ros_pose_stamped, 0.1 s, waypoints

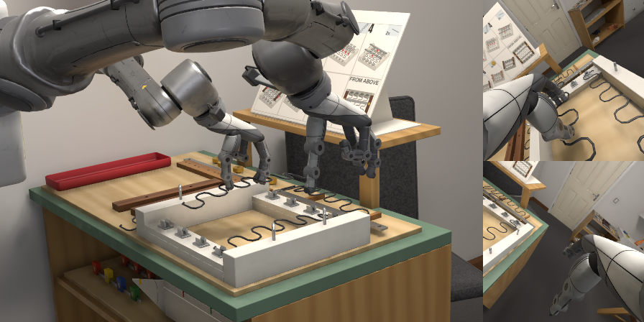R 505 -396 235, 0 0 -100, 100 -1 0, 104, tips 9 -10 133, 26 112 135, 7 113 135, -11 43 72. L 588 -37 134, 0 0 -100, -100 1 0, 54, tips 13 -15 134, 25 -85 136, 6 -85 135, -11 -46 60. Base. Camera -300 -1278 592, 56 79 -26, 81 -59 -5
right_pose: {position: {x: 0.5046, y: -0.3963, z: 0.2354}, orientation: {x: -0.710, y: -0.704, z: 0.000, w: 0.000}}
right_gripper: {position: 0.1037}
right_thumb: {thumb_x: 0.0087, thumb_y: -0.0101, thumb_z: 0.1330}
right_index: {index_x: 0.0259, index_y: 0.1122, index_z: 0.1349}
right_middle: {middle_x: 0.0065, middle_y: 0.1127, middle_z: 0.1353}
right_ring: {ring_x: -0.0110, ring_y: 0.0431, ring_z: 0.0716}
left_pose: {position: {x: 0.5877, y: -0.0371, z: 0.1340}, orientation: {x: 0.703, y: -0.711, z: -0.003, w: 0.000}}
left_gripper: {position: 0.0535}
left_thumb: {thumb_x: 0.0128, thumb_y: -0.0154, thumb_z: 0.1339}
left_index: {index_x: 0.0251, index_y: -0.0852, index_z: 0.1355}
left_middle: {middle_x: 0.0065, middle_y: -0.0850, middle_z: 0.1355}
left_ring: {ring_x: -0.0108, ring_y: -0.0465, ring_z: 0.0603}
base: {forward: 0.0000, left: 0.0000, turn_left: 0.000}

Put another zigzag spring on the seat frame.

right_pose: {position: {x: 0.5046, y: -0.3958, z: 0.2355}, orientation: {x: -0.707, y: -0.707, z: 0.001, w: 0.000}}
right_thumb: {thumb_x: 0.0088, thumb_y: -0.0099, thumb_z: 0.1331}
right_index: {index_x: 0.0249, index_y: 0.1122, index_z: 0.1349}
right_ring: {ring_x: -0.0108, ring_y: 0.0431, ring_z: 0.0723}
left_pose: {position: {x: 0.5859, y: -0.0707, z: 0.1117}, orientation: {x: 0.704, y: -0.711, z: 0.002, w: 0.003}}
left_gripper: {position: 0.0394}
left_thumb: {thumb_x: 0.0123, thumb_y: -0.0255, thumb_z: 0.1329}
left_index: {index_x: 0.0248, index_y: -0.0808, index_z: 0.1352}
left_middle: {middle_x: 0.0071, middle_y: -0.0800, middle_z: 0.1345}
left_ring: {ring_x: -0.0108, ring_y: -0.0457, ring_z: 0.0609}
base: {forward: 0.0001, left: 0.0000, turn_left: 0.000}
